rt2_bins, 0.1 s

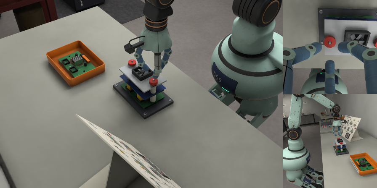R 390 43 157, 0 0 -100, -35 -94 0, 33, tips 0 -24 146, 21 12 147, -21 12 146. Base. Camera 751 629 732, -34 -63 -70, -88 48 0

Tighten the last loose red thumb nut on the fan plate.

0 128 128 128 128 128 128 196 128 128 128 128 128 128 128 128 128 128 128 128
